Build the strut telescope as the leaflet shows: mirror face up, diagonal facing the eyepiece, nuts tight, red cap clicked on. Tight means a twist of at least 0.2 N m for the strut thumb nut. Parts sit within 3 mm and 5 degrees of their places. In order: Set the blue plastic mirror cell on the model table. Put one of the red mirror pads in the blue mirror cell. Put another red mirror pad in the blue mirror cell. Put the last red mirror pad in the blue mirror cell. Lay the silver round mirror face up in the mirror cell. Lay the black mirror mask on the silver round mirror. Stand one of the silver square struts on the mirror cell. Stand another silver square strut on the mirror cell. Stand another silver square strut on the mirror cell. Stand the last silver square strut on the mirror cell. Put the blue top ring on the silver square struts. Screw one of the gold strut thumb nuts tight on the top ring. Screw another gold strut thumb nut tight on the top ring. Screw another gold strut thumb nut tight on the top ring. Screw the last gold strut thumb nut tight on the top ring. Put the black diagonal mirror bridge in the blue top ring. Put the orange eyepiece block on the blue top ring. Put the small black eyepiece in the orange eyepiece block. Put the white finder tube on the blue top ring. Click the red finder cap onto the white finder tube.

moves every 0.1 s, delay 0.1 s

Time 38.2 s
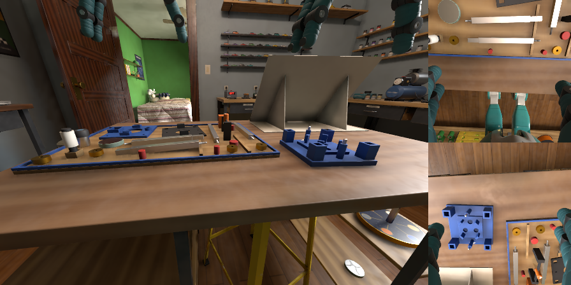C520 R550483303500600501401500488126t500425646i512574647m488574647e619449287 L471476321500600499599500512126t500575645i512426647m488426647e410437284 E493520

hold
R500497500 L500497500
R500490499e499495500 L500489499e501498501
R500481499501500500500e498488500 L500480499501500500500e503493501
R500475500e498483499 L500474499e504487500
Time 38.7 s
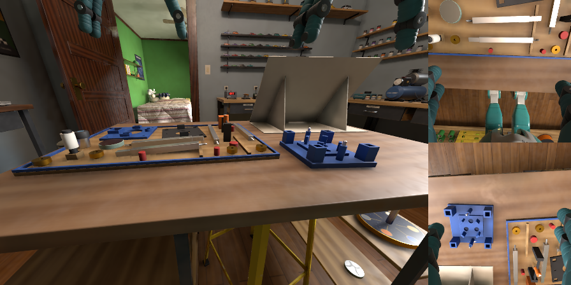C520 R550480303500600501401500488126t500425646i512574647m488574647e619449287 L471474321500600500599500512126t500575645i512426647m488426647e410438284 E493520

R500474499501500500500e498479497 L500473499501500500500e504482498
R500473499e499476495 L501473499e504478495
R500478500e499478495 L500479499e504480495
R500483500e499482495 L500482500e504482495
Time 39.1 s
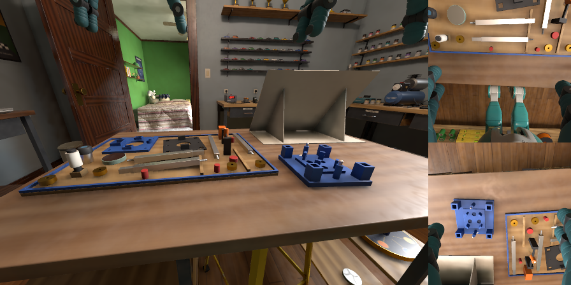C520 R549480303500600502401500488126t500425646i512574647m488574647e616451287 L470473321500600501599499513126t500575645i512426647m488426647e411441282 E493520

R500482500501500500500e500480493 L500481500e504480493
R500480500e500477491 L500480500501500500500e505478491
R500481499500500500500e499478490 L500482500e506479490
R499486500499500500500e498479489 L500486501499500500500e508480489
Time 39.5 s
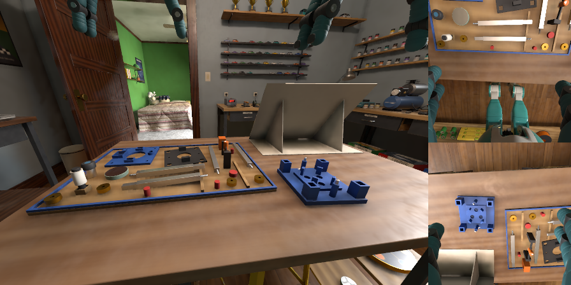C520 R548482301500600503401500488126t500425646i512574647m488574647e616452282 L470474319500600502599500512126t500575645i512426647m488426647e412442278 E493520

R500494502498500500500e498485491 L500496502498500500500e507486490
R500502503e498497496 L500505503498500500500e504498496
R500505502499500500500 L499507502
hold
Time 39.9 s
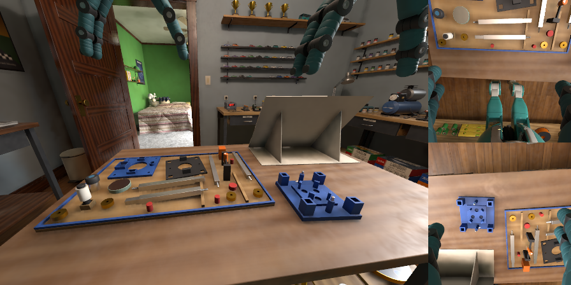C520 R548491303500600500401500489126t500425646i512574647m488574647e615457278 L470485322500600499599500512126t500575645i512426647m488426647e415448276 E493520

hold
hold
B500500499
B501496494
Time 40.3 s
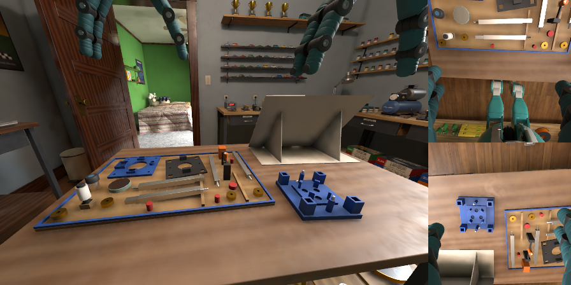C520 R548491302500600501401500489126t500425646i512574647m488574647e615457279 L470484321500600499599500512126t500575645i512426647m488426647e415448277 E493520

B504491485
B506485475
B508479466
B509473458
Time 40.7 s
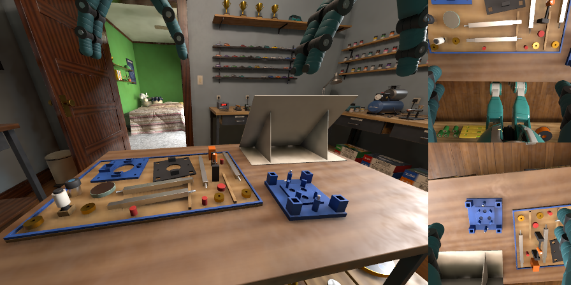C520 R549493302500600501401500490126t500425646i512574647m488574647e613460278 L470487321501600499599499511126t500575645i512426647m488426647e413451275 E493520

B510469451
B511467446
B512465443
B512464442
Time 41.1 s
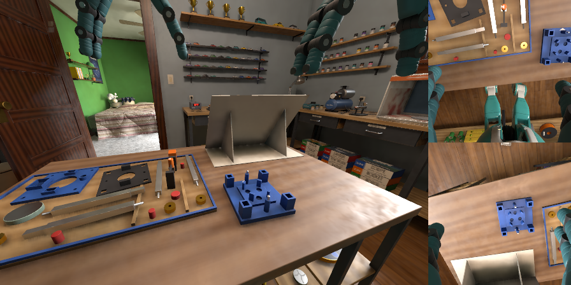C521 R549489300500600501401500490126t500425646i512574647m488574647e611456277 L470483320500600499599500511126t500575645i512426647m488426647e411447273 E493520

B512465443
B511467445
B511469448
B510472454
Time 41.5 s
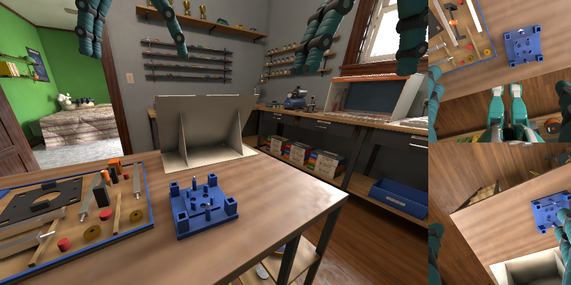C520 R552486298500600501400500490126t500425646i512574647m488574647e615452274 L474479318500600499599500510126t500575645i512426647m488426647e415443271 E493520

B508476461
B506482470
B505488480
B503494490
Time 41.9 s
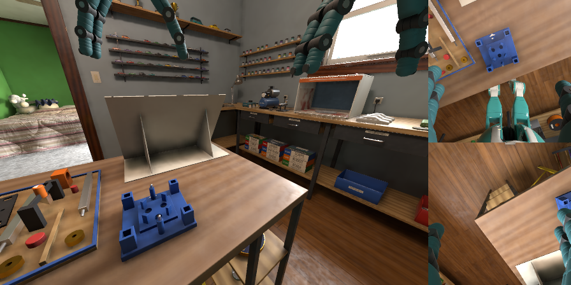C520 R547493302500600501401500489126t500425646i512574647m488574647e612460278 L469487321500600499599500512126t500575645i512426647m488426647e412451275 E493520

hold
L499500500
hold
hold
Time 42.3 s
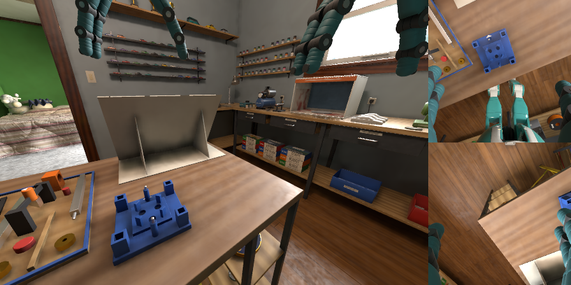C520 R547491303500600501401500488126t500425646i512574647m488574647e613458280 L468485322500600499599500512126t500575645i512426647m488426647e413449276 E493520

hold
hold
hold
hold
L500500500 E510499
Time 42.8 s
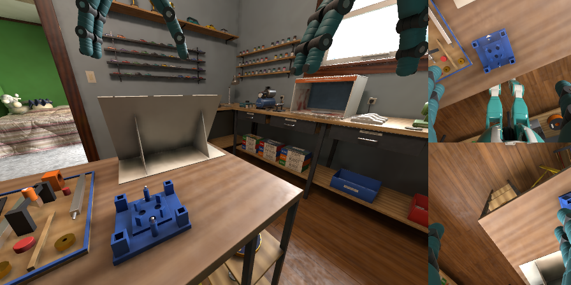C520 R547491303500600501401500488126t500425646i512574647m488574647e613458280 L468485322500600500599500512126t500575645i512426647m488426647e413449276 E493520

E535496
E566493
E588491
E590491
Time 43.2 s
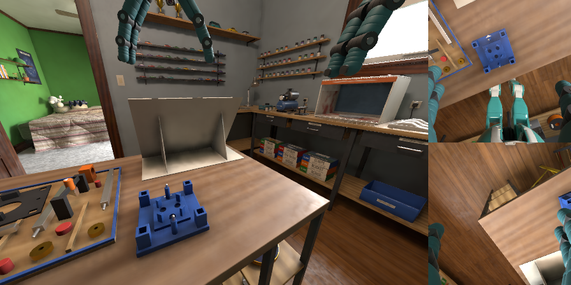C519 R554493296500600501400500500126t500425646i512574647m488574647e618460265 L479487324500600499600500500126t500575645i512426647m488426647e419451286 E503519

E569493
hold
hold
hold
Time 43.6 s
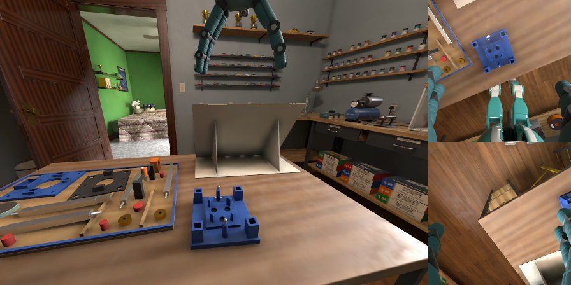C517 R575492276500600501405500531126t500425646i512574647m488574647e625459227 L511485326500600499595500470126t500575645i512426647m488426647e442449308 E519517

hold
hold
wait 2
L497496514503499498500e494491498
L493491530505497495500e489488497
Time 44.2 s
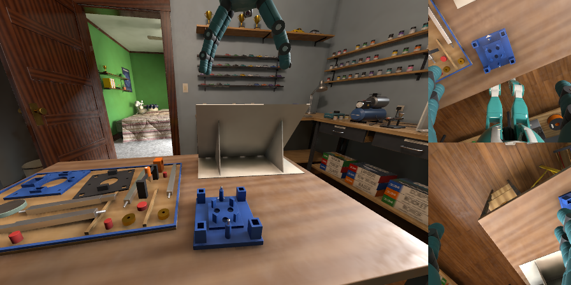C517 R576492275500600501405500533126t500425646i512574647m488574647e625459225 L513485326500600500595500468126t500575645i512426647m488426647e444450309 E519517

L490488541507496493500e488491498
L489488546508496493500
L489487548509496493500
L489485548509496492500
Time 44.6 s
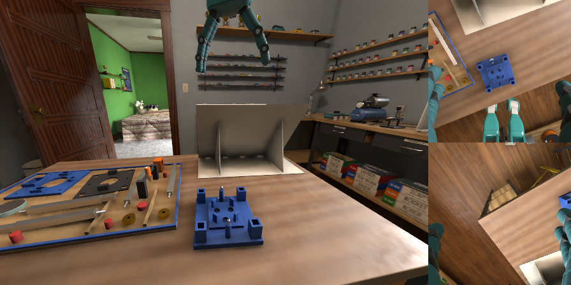C517 R576492275500600501405500533126t500425646i512574647m488574647e626459225 L509481345510599511596494473126t500575645i512426647m488426647e440446308 E519517

L489486547509496492500
L489487548509495492500
L490488545509496492500
L491489541508496493500
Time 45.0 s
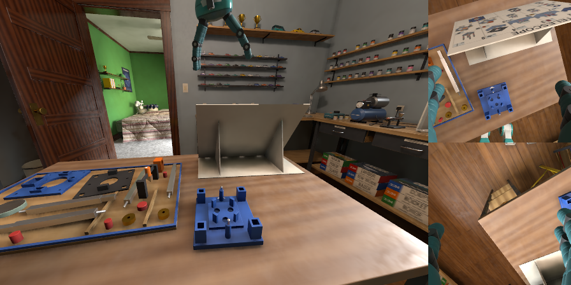C517 R576492275500600501405500533126t500425646i512574647m488574647e625459225 L504474366520595524596485478126t500575645i512426647m488426647e438445308 E519517

L493491533507497495500
L495493524506498496500
L498497513
L499499504
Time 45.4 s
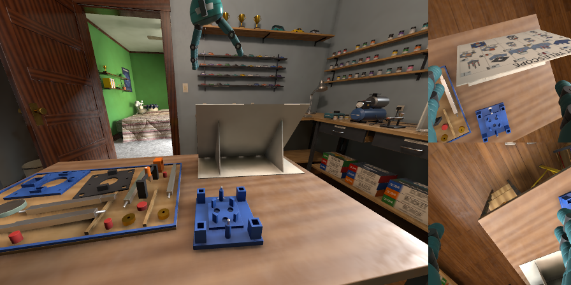C517 R576492275500600501405500533126t500425646i512574647m488574647e625459225 L501471379526591533596480480126t500575645i512426647m488426647e440445308 E519517

hold
hold
R502495512502500505500t500504500i500496500m500496500e500494497 L500498484499502502500
R503492524504500510500t500512500i500488500m500488500e500488494 L500498469498504504500
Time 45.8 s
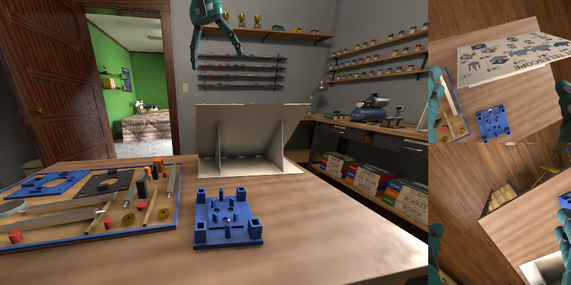C517 R576492275499600501405499532126t500425646i512574647m488574647e625459225 L501471379525591533596480480126t500575645i512426647m488426647e440445308 E519517

R504501525505501514500e503494489 L500515465497507506500
R504515522506501515500t500510499i500490499m500490499e507508486 L500536468495508507500
R504526519507501516500t500507499i500489499m500489499e509518485 L501548472495509508500
R503528517507501516500t500506500i500489500m500489500e508520485 L501547474496509507500
